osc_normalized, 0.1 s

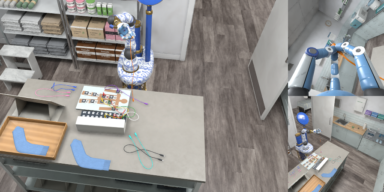R 507 89 771, 77 64 9, 6 7 -100, 1, tips 0 -6 142, 10 1 144, -10 1 144. Base. Camera 1857 306 1796, -64 -6 -76, -11 99 1

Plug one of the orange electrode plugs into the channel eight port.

[0.000, 0.000, 0.000, 0.000, 0.000, 0.000, 0.76, 0.000, 0.000, 0.000, 0.000, 0.000, 0.000, 0.000, 0.000, 0.000, 0.000, 0.000, 0.000]
